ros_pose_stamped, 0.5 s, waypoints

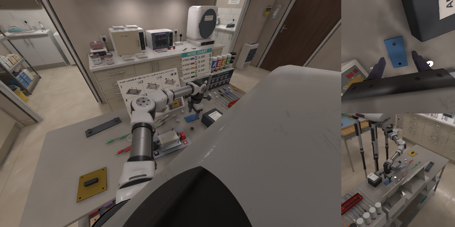R 539 -560 42, 1 1 -100, -94 35 0, 72. Base. Camera 230 -56 601, 53 -49 -69, -68 -73 0
pose: {position: {x: 0.5387, y: -0.5601, z: 0.0418}, orientation: {x: -0.569, y: 0.822, z: 0.002, w: 0.005}}
gripper: {position: 0.0718}
base: {forward: 0.0000, left: 0.0000, turn_left: 0.000}

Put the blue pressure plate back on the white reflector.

pose: {position: {x: 0.5421, y: -0.5588, z: 0.0144}, orientation: {x: -0.570, y: 0.822, z: -0.002, w: 0.000}}
gripper: {position: 0.0648}
base: {forward: 0.0002, left: 0.0004, turn_left: 0.001}
